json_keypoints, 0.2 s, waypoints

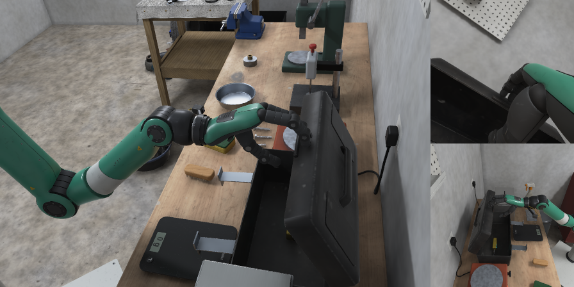R 650 -427 303, 55 -56 -62, 44 -44 78, 75, tips 21 9 153, 30 104 155, 6 105 155. Camera 263 -901 832, 33 70 -64, 86 -50 -10
{"arm": {"points": [583.8, -360.0, 377.9, 629.4, -405.9, 266.2, 670.8, -447.6, 340.5], "thumb": [21.2, 9.3, 152.9], "index": [30.4, 104.4, 154.9], "middle": [6.1, 104.6, 154.6]}}

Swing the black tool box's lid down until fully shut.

{"arm": {"points": [581.5, -357.5, 377.7, 627.2, -403.6, 266.0, 668.8, -445.5, 341.2], "thumb": [21.3, 9.5, 153.0], "index": [30.3, 105.9, 154.7], "middle": [6.1, 105.6, 154.6]}}
